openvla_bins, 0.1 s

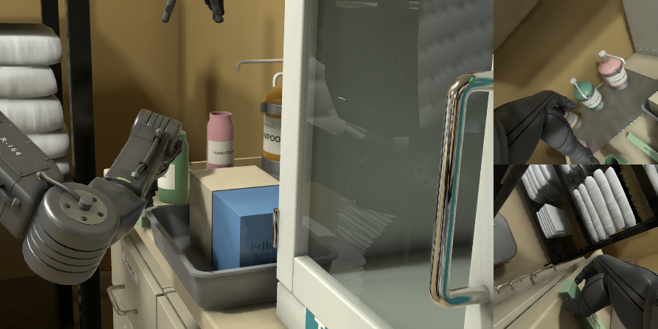R -179 89 1250, 19 87 46, -63 -25 74, 12, tips 13 22 104, 13 55 105, 5 37 56, -8 34 51, -18 33 46. L -96 -263 1273, -2 97 26, -93 7 -35, 81, tips 13 10 103, 18 -89 104, 3 -89 105, -11 -90 102, -24 -88 86. Camera 433, 2 -97 -26

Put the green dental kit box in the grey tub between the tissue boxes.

129 115 125 128 130 129 0 128 128 128 128 128 128 128 128 128 128 128 128 128 128 127 128 128 128 128 128 128 255 128 128 128 128 128 128 128 128 128 128 128 128 128 128 128
